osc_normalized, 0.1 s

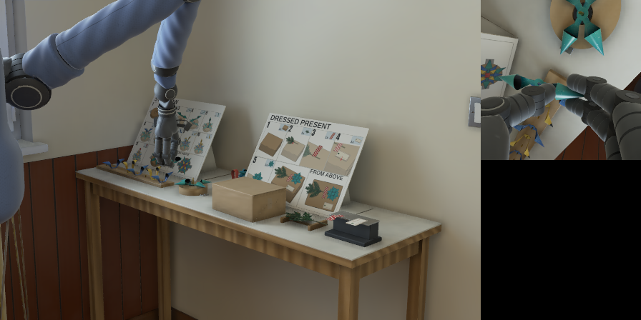R 338 -672 107, 30 -6 -95, -80 53 -29, 11, tips 0 -17 176, 15 16 178, -15 17 178. Base. Camera -2057 -441 645, 96 -19 -22, -20 -98 1

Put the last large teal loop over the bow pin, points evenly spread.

[-0.109, -0.080, 0.000, 0.001, -0.003, 0.040, 0.88, 0.000, 0.000, 0.000, 0.000, 0.000, 0.000, 0.000, 0.000, 0.000, 0.000, 0.000, 0.000]
